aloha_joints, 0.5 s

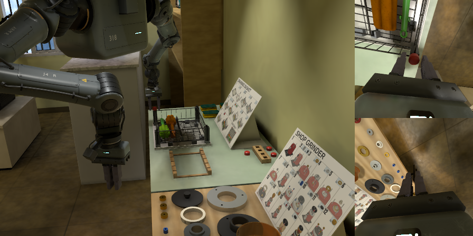R joints 39 72 -74 131 -73 -32 32, 250 -313 251, 0 0 -100, -94 -34 1, 12. L joints -34 60 -118 43 57 0 -119, -282 648 114, 0 -1 -100, -80 -59 0, 40. Torso joints 616. Base. Camera 853 -933 742, -50 80 -34, 86 51 -4
[-0.594, 1.054, -2.060, 0.755, 0.990, -0.004, -2.086, 0.43, 0.684, 1.265, -1.289, 2.289, -1.280, -0.554, 0.561, 0.13, 0.616, 0.000, 0.000, 0.000]

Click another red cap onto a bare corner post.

[-0.578, 1.124, -2.074, 0.883, 1.009, -0.020, -2.113, 0.49, 0.683, 1.265, -1.289, 2.288, -1.279, -0.554, 0.560, 0.13, 0.616, 0.000, 0.000, 0.000]
